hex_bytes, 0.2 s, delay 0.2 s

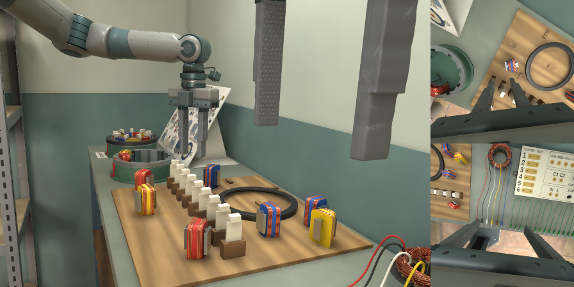R 79 45 293, 0 100 0, 37 0 -93, 128. L -54 217 899, 0 100 -1, 85 0 -52, 44. Base. Camera 331, 1 21 98, 100 -3 0

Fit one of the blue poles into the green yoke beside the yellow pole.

7FF805801800800800000808AC9812803806905A88800800800
